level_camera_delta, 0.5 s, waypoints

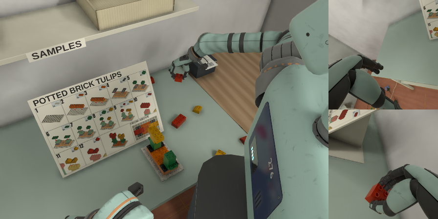R 94 739 841, 1 100 0, -98 1 20, 26, tips 13 20 104, 20 59 105, 5 58 105. L -138 576 154, 0 100 0, 99 0 -16, 81, tips 13 10 103, 18 -89 104, 3 -90 105. Base. Camera 1630, 3 75 66, 100 -4 0

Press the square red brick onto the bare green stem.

R484479306499452500486t503525491i498486496m499486495 L500500500 B500500500
